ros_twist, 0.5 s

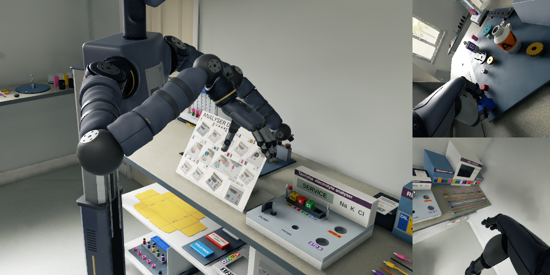R 486 -256 459, 0 0 -100, 100 0 0, 96, tips 15 -12 123, 21 106 124, 4 106 125, -13 107 122, -28 104 102. L 351 492 41, -14 -26 -95, 88 -48 0, 17, tips 15 -30 124, 24 -62 125, 6 -62 125, -10 -40 61, -21 -40 55. Base. Camera 692 -1199 894, -29 87 -39, 94 33 3

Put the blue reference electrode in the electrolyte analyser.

right_twist: {linear: {x: 0.000, y: 0.000, z: 0.000}, angular: {x: 0.00, y: 0.00, z: 0.00}}
right_gripper: {position: 0.096}
right_thumb: {thumb_x: 0.000, thumb_y: 0.000, thumb_z: 0.000}
right_index: {index_x: 0.000, index_y: 0.000, index_z: 0.000}
right_middle: {middle_x: 0.000, middle_y: 0.000, middle_z: 0.000}
right_ring: {ring_x: 0.000, ring_y: 0.000, ring_z: 0.000}
right_little: {little_x: 0.000, little_y: 0.000, little_z: 0.000}
left_twist: {linear: {x: 0.090, y: -0.026, z: 0.118}, angular: {x: 0.01, y: 0.01, z: -0.41}}
left_gripper: {position: 0.002}
left_thumb: {thumb_x: 0.000, thumb_y: 0.000, thumb_z: 0.000}
left_index: {index_x: 0.000, index_y: 0.000, index_z: 0.000}
left_middle: {middle_x: 0.000, middle_y: 0.000, middle_z: 0.000}
left_ring: {ring_x: 0.000, ring_y: -0.002, ring_z: -0.008}
left_little: {little_x: -0.001, little_y: 0.000, little_z: -0.004}
cmd_vel: {linear: {x: 0.000, y: 0.000}, angular: {z: 0.000}}
